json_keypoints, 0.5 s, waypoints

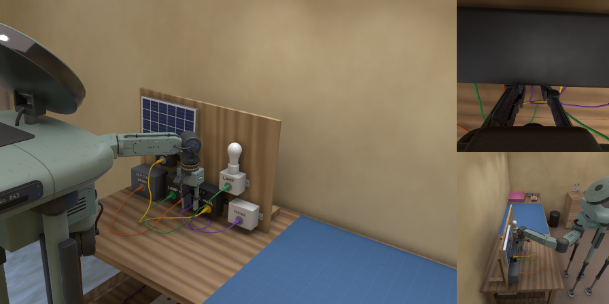R 793 76 59, 8 0 -100, 3 -100 0, 28. Base. Camera -329 -792 809, 79 50 -36, 56 -83 6
{"arm": {"points": [783.4, 75.6, 178.4, 792.4, 100.1, 58.8, 794.0, 52.3, 58.7]}, "base": [0.0, 0.0, 0.000]}

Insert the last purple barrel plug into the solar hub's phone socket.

{"arm": {"points": [718.6, 78.9, 224.8, 727.6, 123.2, 105.2, 729.9, 35.3, 105.2]}}
